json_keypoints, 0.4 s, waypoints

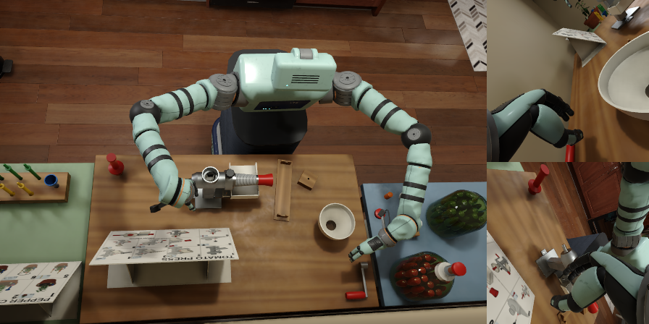R 514 -348 1022, 35 32 -88, -93 5 -36, 39, tips 12 13 104, 18 65 106, 3 65 106. L 702 199 874, 19 -17 -97, -36 90 -23, 27, tips 13 -19 104, 18 -59 106, 4 -58 105. Base. Camera 859 -370 2173, -37 15 -92, 11 99 12
{"right": {"points": [472.0, -386.1, 1127.9, 542.2, -349.6, 1032.9, 486.8, -346.3, 1011.8], "thumb": [12.3, 13.3, 104.4], "index": [18.0, 65.0, 105.6], "middle": [3.0, 65.4, 105.7]}, "left": {"points": [678.5, 219.5, 989.8, 693.4, 220.1, 868.5, 710.4, 178.1, 879.3], "thumb": [13.0, -19.4, 104.3], "index": [17.5, -58.7, 105.6], "middle": [3.7, -58.4, 105.4]}, "base": [0.0, 0.0, 0.000]}

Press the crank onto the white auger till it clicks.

{"right": {"points": [471.9, -385.7, 1128.2, 541.9, -349.2, 1033.1, 486.7, -346.0, 1012.1], "thumb": [12.4, 13.2, 104.7], "index": [18.2, 64.4, 105.6]}, "left": {"points": [685.1, 235.3, 926.6, 736.1, 271.7, 821.6, 736.5, 225.2, 816.1], "thumb": [13.1, -19.3, 104.4], "index": [17.5, -58.9, 105.7], "middle": [3.7, -58.9, 105.8]}}
